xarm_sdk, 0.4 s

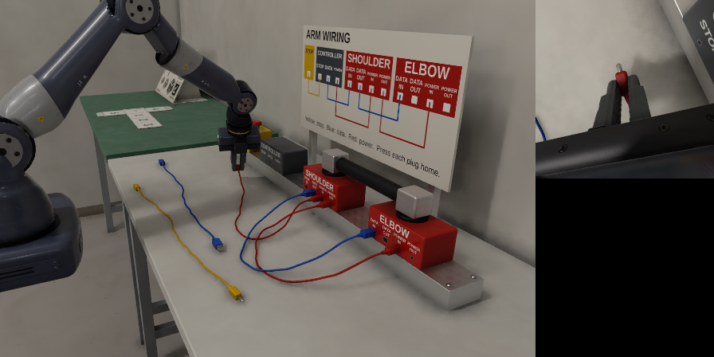R 612 196 47, 9 34 -94, 97 -24 0, 12. Base. Camera 171 -921 467, 40 84 -36, 90 -43 0
arm.set_servo_cartesian([612.5, 196.3, 47.1, 179.9, -20.7, 76.3])
arm.set_gripper_position(91)
base.move(0.0, 0.0, 0.0)

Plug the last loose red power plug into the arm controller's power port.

arm.set_servo_cartesian([611.5, 182.4, 91.4, 179.8, -20.1, 46.8])
arm.set_gripper_position(0)
base.move(-0.1, 0.0, 0.0)
